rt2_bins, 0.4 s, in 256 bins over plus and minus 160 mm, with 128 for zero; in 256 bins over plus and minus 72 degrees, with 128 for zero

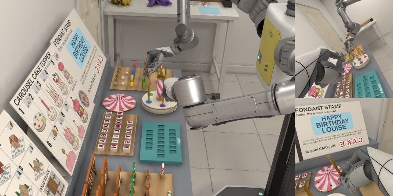R 582 -127 1034, 37 53 -77, 83 -55 2, 0, tips 17 43 134, 17 60 135, 7 49 68, -12 46 60. L 489 301 1137, 9 -33 -94, -25 91 -34, 0, tips 27 -85 102, 31 -119 131, 5 -44 70, -10 -41 63. Base. Camera 560 1314 1768, 1 -86 -51, -100 -3 3

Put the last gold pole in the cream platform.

0 125 133 128 137 122 144 255 128 128 128 128 128 128 128 128 128 128 128 128 128 128 128 128 128 128 255 128 128 128 128 128 128 128 128 128 128 128 128 128 128 128
